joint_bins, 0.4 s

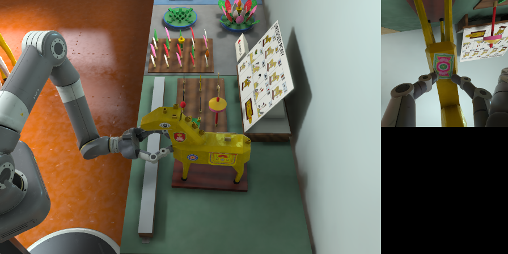R joints -47 70 -14 125 -144 101 87, 588 35 205, 88 -47 2, 46 87 19, 31, tips 0 -28 176, 30 125 157, 0 26 178, -30 125 157. Torso joints 824. Base. Camera 279 -698 1266, 31 55 -78, 87 -50 -1

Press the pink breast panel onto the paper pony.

128 129 128 130 127 129 131 33 128 132 128 128 128 128 128 128 128 128 128 128 128 128 128 128
